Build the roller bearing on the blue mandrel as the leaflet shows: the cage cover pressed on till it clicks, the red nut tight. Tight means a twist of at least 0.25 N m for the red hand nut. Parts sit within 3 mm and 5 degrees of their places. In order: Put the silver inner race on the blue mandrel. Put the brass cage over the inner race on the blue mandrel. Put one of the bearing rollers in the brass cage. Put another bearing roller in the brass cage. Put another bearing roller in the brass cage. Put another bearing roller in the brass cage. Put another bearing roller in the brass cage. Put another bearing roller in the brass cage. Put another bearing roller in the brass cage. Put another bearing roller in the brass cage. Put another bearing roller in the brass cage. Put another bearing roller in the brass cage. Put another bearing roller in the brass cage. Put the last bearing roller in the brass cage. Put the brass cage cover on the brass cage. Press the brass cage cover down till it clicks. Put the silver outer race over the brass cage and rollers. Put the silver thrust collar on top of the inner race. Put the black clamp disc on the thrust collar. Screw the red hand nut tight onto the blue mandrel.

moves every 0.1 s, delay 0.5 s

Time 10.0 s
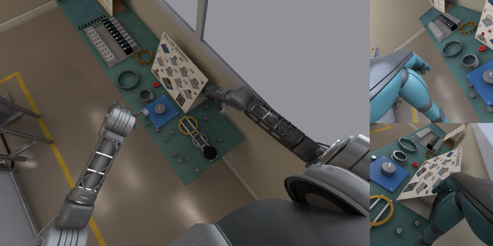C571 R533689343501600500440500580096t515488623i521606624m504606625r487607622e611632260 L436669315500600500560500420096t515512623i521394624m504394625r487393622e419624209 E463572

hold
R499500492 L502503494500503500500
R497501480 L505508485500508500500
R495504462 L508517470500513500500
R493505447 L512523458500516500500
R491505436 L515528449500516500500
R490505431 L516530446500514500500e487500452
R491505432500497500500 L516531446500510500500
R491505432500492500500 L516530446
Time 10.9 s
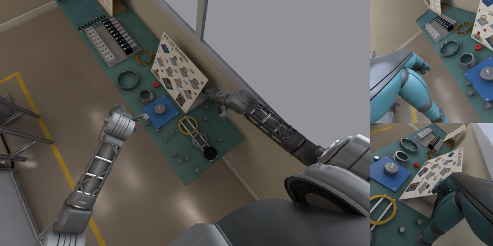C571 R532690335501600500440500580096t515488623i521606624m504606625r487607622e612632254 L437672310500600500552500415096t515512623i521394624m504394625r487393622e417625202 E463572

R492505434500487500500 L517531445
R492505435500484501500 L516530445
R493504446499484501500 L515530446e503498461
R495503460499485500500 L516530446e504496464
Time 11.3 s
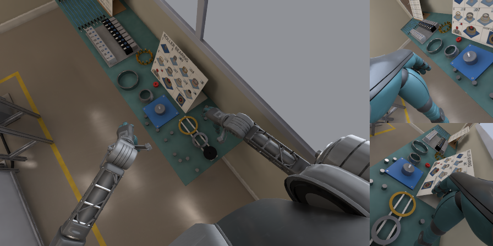C571 R529692309501600500439500579096t515488623i521606624m504606625r487607622e612629232 L443684289500600500535501406096t515512623i521394624m504394625r487393622e412625183 E463572

R497501479499490500500 L516530448e505496466
R499501490499495501500 L516528449
L513523458
R500500500500500500500 L508517469
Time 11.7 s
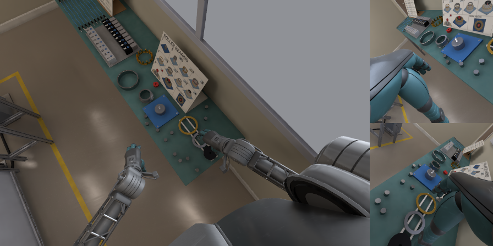C571 R526694284500600501425500566096t515488623i521606624m504606625r487607622e618620223 L450696267500600500534500406096t515512623i521394624m504394625r487393622e414626166 E463572

L504510484
L502504493
hold
hold
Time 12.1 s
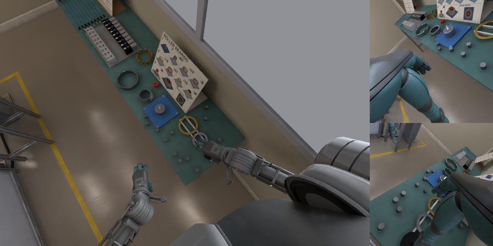C571 R525694278499600500419500558096t515488623i521606624m504606625r487607622e621618225 L456706247500600500534500406096t515512623i521394624m504394625r487393622e416624153 E463572

hold
hold
B502500496
B506500490
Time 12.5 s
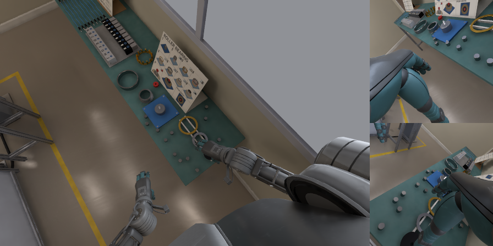C571 R525694278500600500419500558096t515488623i521606624m504606625r487607622e621618224 L458709243500600500534500406096t515512623i521394624m504394625r487393622e417624151 E463572

B511500482
B516500475
B521501468
B526501461
B531502454
B536503447
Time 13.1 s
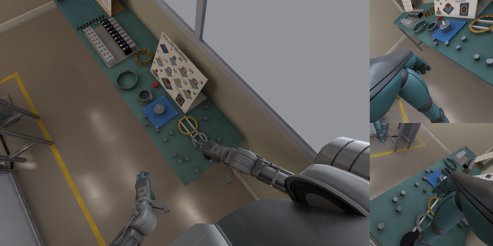C572 R525694279500600500420500559096t515488623i521606624m504606625r487607622e620618224 L457709244500600500533500406096t515512623i521394624m504394625r487393622e415624154 E463572

B541506441
B546508436
B551511431
B555514427
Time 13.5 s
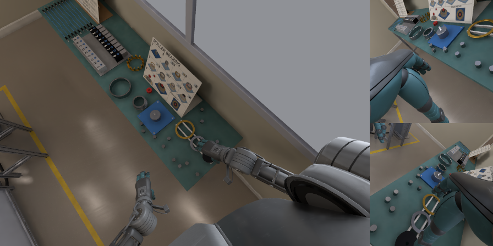C572 R526695277500600500421500562096t515488623i521606624m504606625r487607622e619619218 L457710244500600500530500405096t515512623i521394624m504394625r487393622e411625157 E463572

B559518422
B562523418
B564528415
B565533413
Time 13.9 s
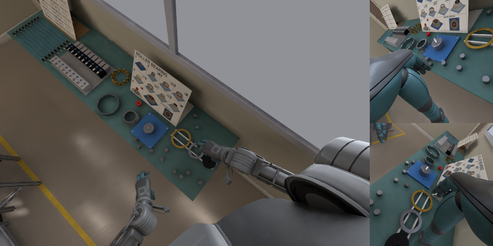C572 R526695280500600500423500563096t515488623i521606624m504606625r487607622e616619220 L456710249500600500528500404096t515512623i521394624m504394625r487393622e407625164 E463572

B566538411
B565543409
B563548408
B560552407
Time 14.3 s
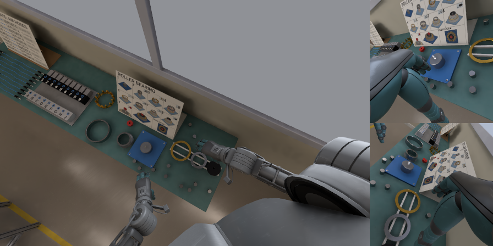C572 R525693278500600500423500564096t515488623i521606624m504606625r487607622e614617216 L456708247500600500528500404096t515512623i521394624m504394625r487393622e404623163 E463572

L500500500 B556556408
B552558409
B547560411
R500500501 B541560413
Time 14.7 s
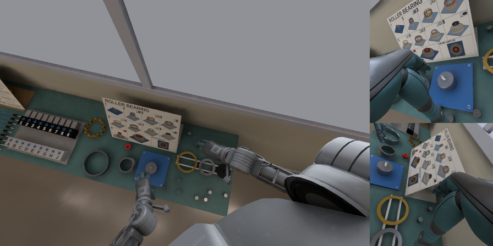C572 R520695276500600500424500565096t515488623i521606624m504606625r487607622e608619212 L450710247500600500526500403096t515512623i521394624m504394625r487393622e397625163 E463572

B535559415
B529557419
B524555423
B520552427
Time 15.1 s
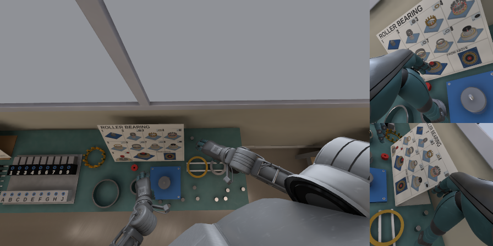C572 R521692274500600500423500564096t515488623i521606624m504606625r487607622e610615210 L452707243500600500528500404096t515512623i521394624m504394625r487393622e400622157 E463572

B516548431
B511544437
B508539443
B506535449
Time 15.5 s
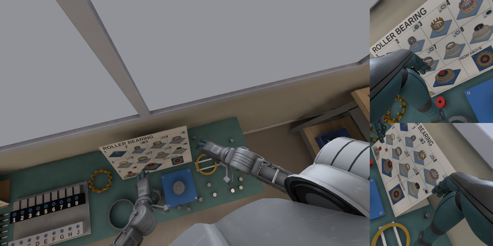C571 R526694275500600500423500564096t515488623i521606624m504606625r487607622e616618211 L457709245500600500528500404096t515512623i521394624m504394625r487393622e406624157 E463572

B504530455
B502524462
B501519469
B500515476
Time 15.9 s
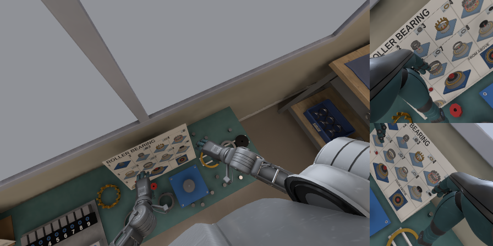C572 R526694274500600500422500562096t515488623i521606624m504606625r487607622e618618212 L457709242500600500530500404096t515512623i521394624m504394625r487393622e410624153 E463572

B500510484
B500506491
hold
hold
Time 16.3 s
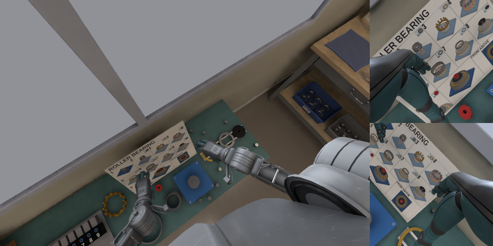C571 R522692276500600500421500561096t515488623i521606624m504606625r487607622e616615218 L454707243500600500531500405096t515512623i521394624m504394625r487393622e410622153 E463572

hold
hold
hold
E502509
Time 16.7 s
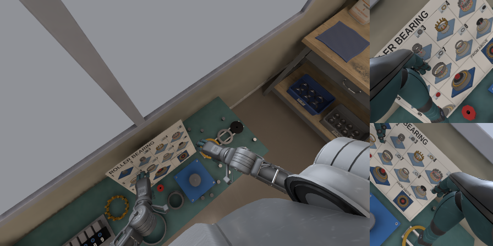C572 R525695273500600500419500559096t515488623i521606624m504606625r487607622e621619218 L458710238500600500534500406096t515512623i521394624m504394625r487393622e417625146 E463572

E519507
E548503
E583498
E609493
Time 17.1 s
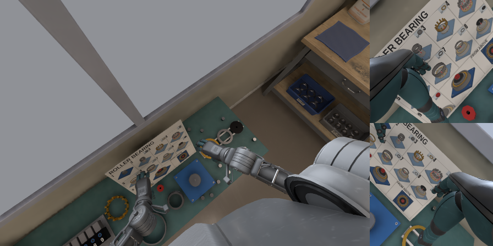C572 R525695273500600500419500559096t515488623i521606624m504606625r487607622e621619219 L458710238500600500534500406096t515512623i521394624m504394625r487393622e417625146 E463572

E617489
E605488
E575491
hold
hold
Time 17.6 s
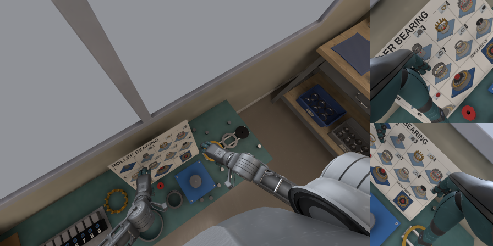C572 R529695271500600500425500566096t515488623i521606624m504606625r487607622e619619207 L458710242500600500525500403096t515512623i521394624m504394625r487393622e409625154 E474572

hold
hold
hold
hold
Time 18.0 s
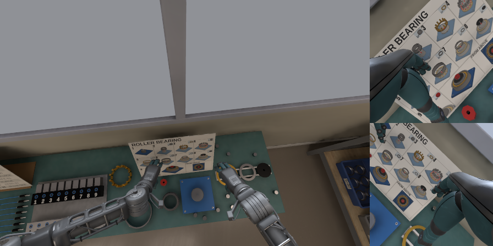C569 R540695256500600500461500592096t515488623i521606624m504606625r487607622e594619160 L464710261500600500481500402096t515512623i521394624m504394625r487393622e381625202 E498569

hold
Lt500502500i500497499m500499500
Lt500508496i500490495m500494497r500497499
Lt500516491i500484490m500490493r500492495
Lt503520487i500480486m500482487r500482488
Lt500516487m500482486r500481486
Lt501510491i500491491
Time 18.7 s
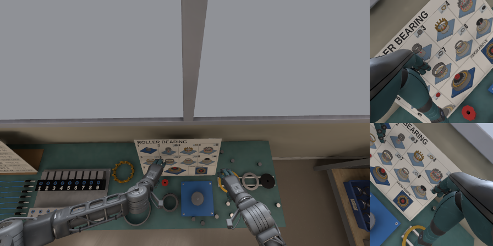C569 R549695250500600500471500596096t515488623i521606624m504606625r487607622e592619149 L473710262500600500471500404096t515513623i521394624m504394625r487393622e386625213 E500569

Lt498504496m500493495r500493493
Lr500497497
Lt499498502i500502502m500502502r500502502
R504506497500496500500 L502506494500501500500t500491508i500511510m500512510r500511509
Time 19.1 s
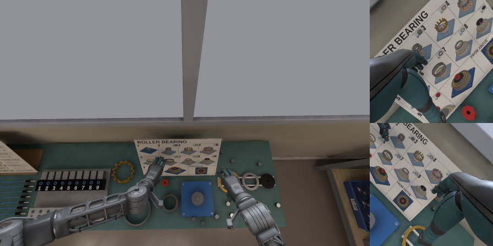C569 R549695250500600500471500596096t515488623i521606624m504606625r487607622e592619149 L473710262500600500471500404096t517533611i521374611m504376613r487377611e386625213 E500569

R510516494500490500500 L505514485500503500500t500488509i500511510m500512510r500511509
R520529488500484500500 L510527472500505500500t500489508i500514510m500512509r500512509
R527541484500481500500 L512537462500506500500t500492505m500506504r500504503
R532547481500479500500 L514544454500507500500i500506503m500506503r500505503
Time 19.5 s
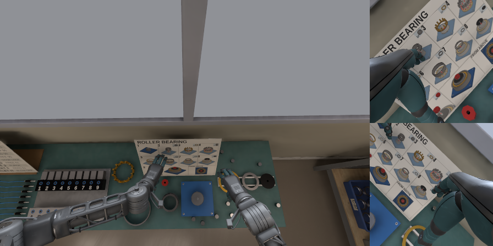C569 R549695250500600500471500596096t515488623i521606624m504606625r487607622e592619149 L473710262500600500471500404096t515536607i521371608m504370609r487370605e386625213 E500569

R532547482500479500500 L515546453500507500500t500496502r500503502e521517483
R527538486500481500500 L515546454500507500500m500501500e523517485
R520527490500483500500 L514544456500507500500t500496501i500507503m500504502e525516486
R511515494500489500500 L510536463499506500500t500504498i500500501m500500501
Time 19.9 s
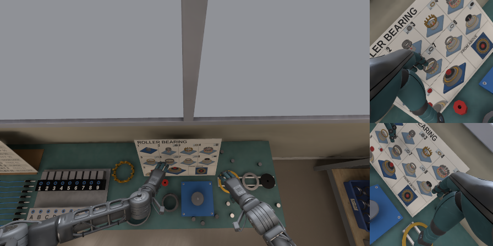C569 R555705246500600500453500588096t515488623i521606624m504606625r487607622e609616157 L477719253500600500465500406096t515523617i521386620m504384620r487384616e389628209 E500569

R505506497500495500500 L507526476499505500500t500502499i500499500
L503515489500504500500t500500501i500497498
L501506495t500498501i500499499
Lt500498501
